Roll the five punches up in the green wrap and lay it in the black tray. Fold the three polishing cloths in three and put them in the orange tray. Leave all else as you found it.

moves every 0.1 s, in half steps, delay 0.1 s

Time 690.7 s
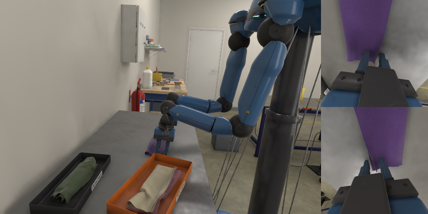C515 R515619534494600501402494517032e596568546 L506619478493600501598507483032e583567446

R497506500500498497493 L497508500
R494506500 L494508500500500497493
R496506501499500499495 L494508500500500497492
R496506501
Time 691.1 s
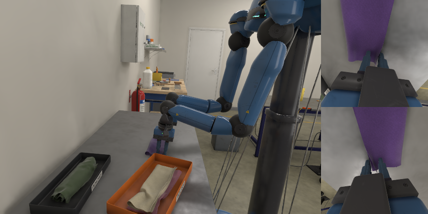C515 R514619534494600501402494516025e596568546 L505619478493600502598507483025e582567447

R497506500500500500497 L497508500500500497496
R496506501 L494508500
R496506501500500497496 L494506500500500500496
R493506502 L494506500500500500500
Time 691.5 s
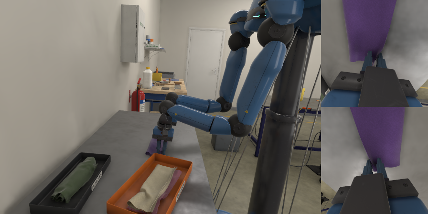C515 R513619534493600501402493517017e596568546 L504619478494600501598506483017e581567447

R494506500499500499496 L494508500501500499496
R496506501 L494508500
R496506501500500500494 L496508501499500499495
R494508500500500500494 L494508500499500499495
